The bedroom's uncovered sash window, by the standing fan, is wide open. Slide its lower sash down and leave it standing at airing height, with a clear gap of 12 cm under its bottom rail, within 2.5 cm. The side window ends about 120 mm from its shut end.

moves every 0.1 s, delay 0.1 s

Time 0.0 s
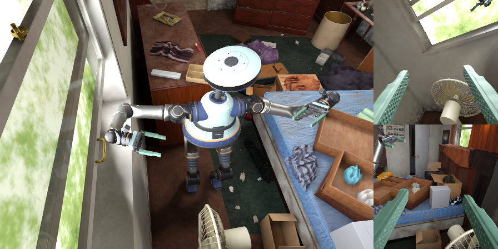C552 R473724392598507483482502402080e413750467 L635717422420507440447538576080e672777487

hold
R502500500500502502500
R506501500499505505500
R510501499498508509500
R512501499498511511500
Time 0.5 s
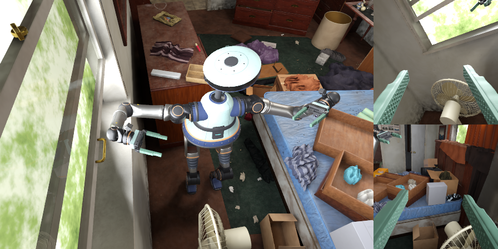C552 R475725392596514476476499403080e413749469 L635717422420507440447538576080e672777487

R514501499498513513500
R514500499498514513500
R513498498498514513500
R512497498497513513500
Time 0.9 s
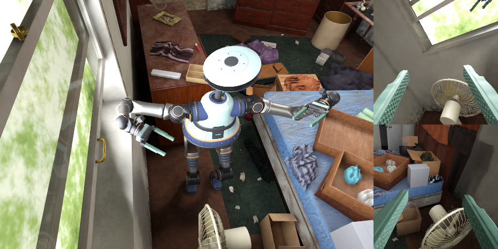C552 R481725391585532457458490410080e414745474 L635717422420507440447538576080e672777487

R510494498497513513500
R506490498498514513500e509471511
R500488497498514513500e513465515
R494488496498513513500
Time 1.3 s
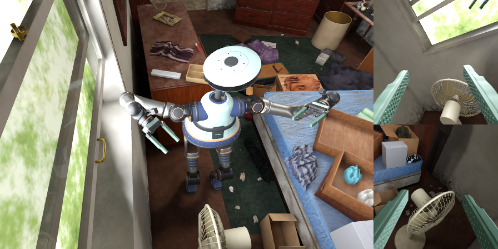C552 R484721390566546440444477420080e417733479 L635717422420507440447538576080e672777487

R489488495498513514500
R486488495498513514500
R485489495497513513500
R484490496497513513500
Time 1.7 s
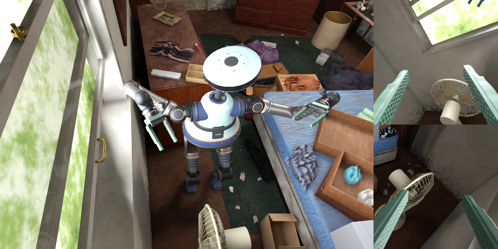C552 R478717388542555428436462433080e425720486 L635717422420507440447538576080e672777487

R483491496498513513500e515482507
R482491496498514514500e510487500
R482491496498513513500e507489497
R482490496498513513500e507489496
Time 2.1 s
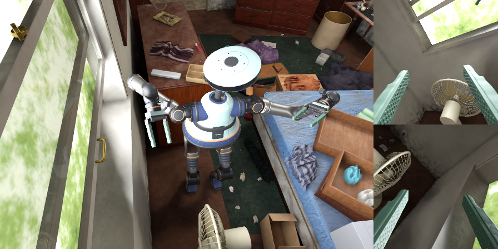C552 R471713386516559420434446447080e430713488 L635717422420507440447538576080e672777487

R482490496498514514500e506490494
R482491497498514514500e506491493
R481491497498513513500e505491493
R481491497497513513500e505491492
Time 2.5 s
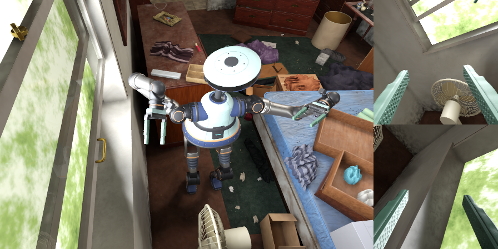C552 R462708385487556418438431463080e433709485 L635717422420507440447538576080e672777487

R482492497497513514500e505491490
R482492498498514514500e505492488
R481491498498514513500e504492486
R481490498498514513500e504493485
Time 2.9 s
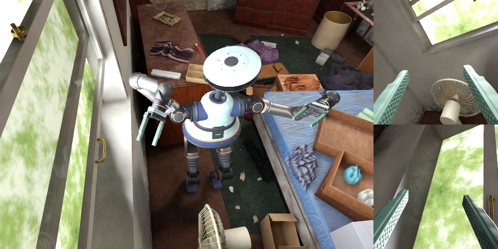C552 R453704384457546422448417479080e435706480 L635717422420507440447538576080e672777487

R481490498498513514500e503494484
R481490499498513514500e503495483
R481491499498514514500e505494486
R482491499498514513500e506494486
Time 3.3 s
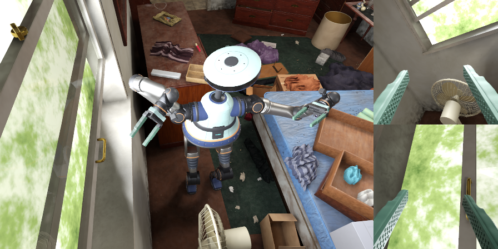C552 R445699383434533432464407490080e437703473 L635718422420507440447538576080e672777487

R485491499498512512500e505495487
R488493500498509509500
R493496500499505506500
hold
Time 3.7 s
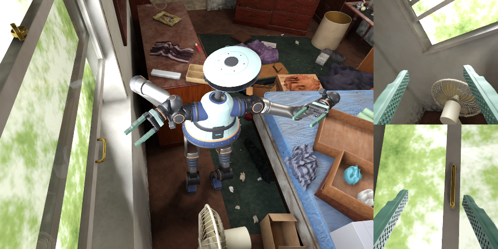C552 R441697383424523439475403496080e439701469 L635717422420507440447538576080e672777487

R499500500
hold
R500500500500500500460
R493498496500501500460
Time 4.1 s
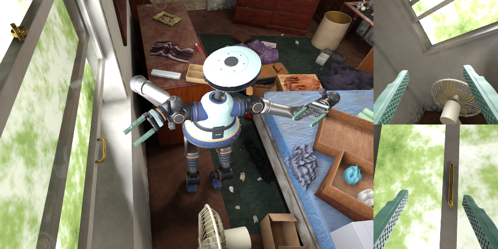C552 R441697383424523439475403496076e439701469 L635717422420507440447538576080e672777487

R481493489500500500463
R468492481
R459493476500500500500
R459496475
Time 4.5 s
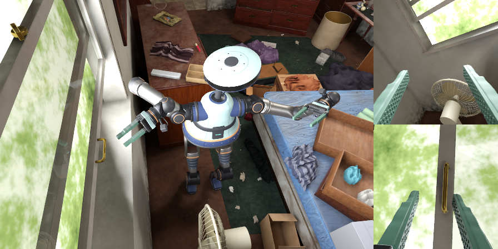C552 R429694376424523440474404495040e436704467 L635717422420507440447538576080e672777487

R465499477
R475502483
R483503488
R490502493
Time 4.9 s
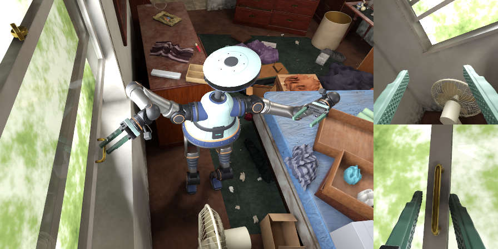C552 R417694368424523440474404495039e433707463 L635717422420507440447538576080e672777487

hold
hold
hold
R500500500
R500500500500500500461
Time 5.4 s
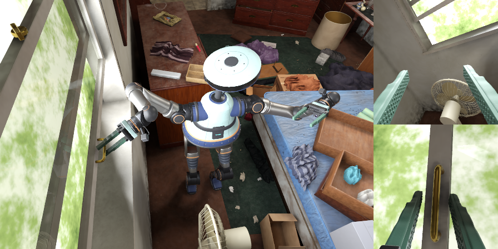C552 R416694367424523439474403496039e433707463 L635717422420507440447538576080e672777487

hold
hold
hold
hold
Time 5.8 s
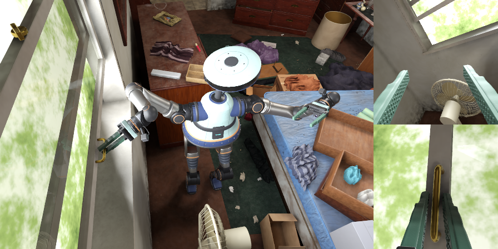C552 R416694367424523439475403496010e433707463 L635717422420507440447538576080e672777487

hold
R500503500
R500512500
R501526499
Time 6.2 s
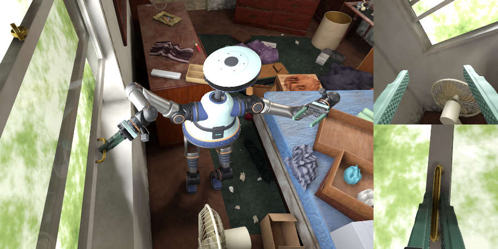C552 R416695367424523439475403495010e432708463 L636717422420507440447538576080e672777487

R501543499e484519498
R501554499
R501559499
R502560499
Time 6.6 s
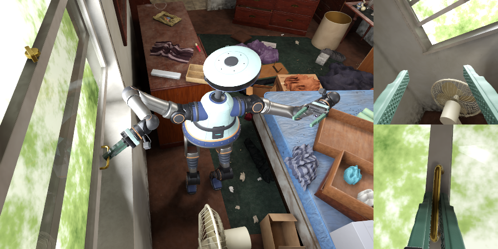C552 R416714367424522439476403495010e425716463 L635717422420507440447538576080e672777487

R502559499
R502559498
R502553498
R502544498
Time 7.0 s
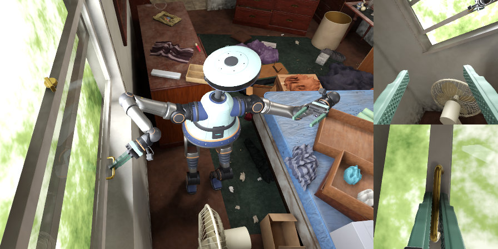C552 R416735367423522440476403495010e420725461 L635717422420507440447538576080e672777487

R502533498
R503523498
R503513498
hold
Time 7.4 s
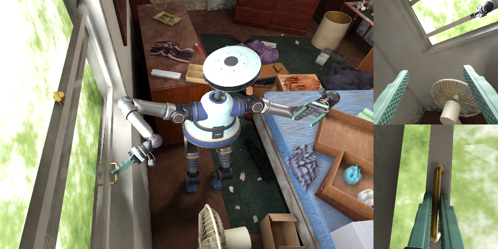C552 R416744367423522440476403495010e419729460 L635717422420507440447538576080e672777487

hold
R503503498499500498540
R503502498499500498540
R503500499499500499540
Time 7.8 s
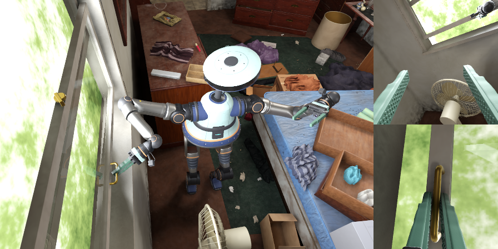C552 R416745367424523440474403495021e419729459 L635717422420507440447538576080e672777487

R504496503499500500540
R508495507499500500540
R518493515499500500540
R528491522500500500533
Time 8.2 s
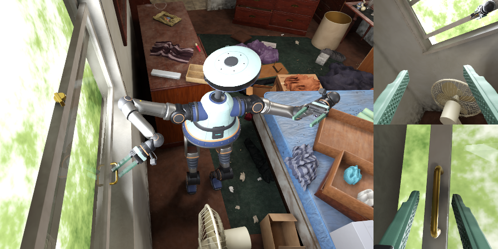C552 R421743370424523440474403496057e419727460 L635717422420507440447538576080e672777487

R532490525
R531491524e514472505
R523494517e514472507
R514497511e512480505
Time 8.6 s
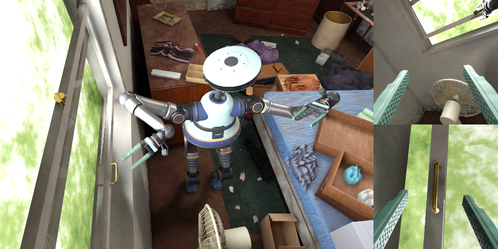C552 R433739380423522440475403496080e424718462 L635717422420507440447538576080e672777487

R506499505e506490504
hold
R500500500
hold
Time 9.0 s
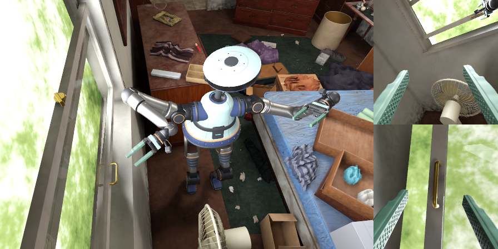C552 R434739381423523440475403496080e426715463 L635717422420507440447538576080e672777487

hold
hold
hold
hold
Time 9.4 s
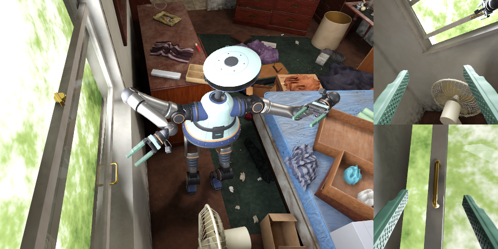C552 R434739381423523440475403496080e426715463 L635717422420507440447538576080e672777487

hold
hold
hold
hold
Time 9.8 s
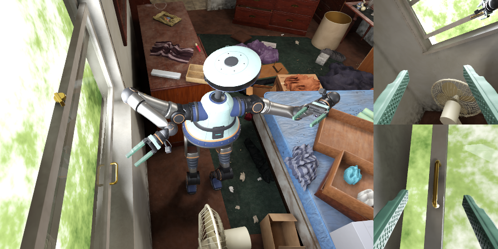C552 R434739381423523440475403496080e426715463 L635717422420507440447538576080e672777487

done
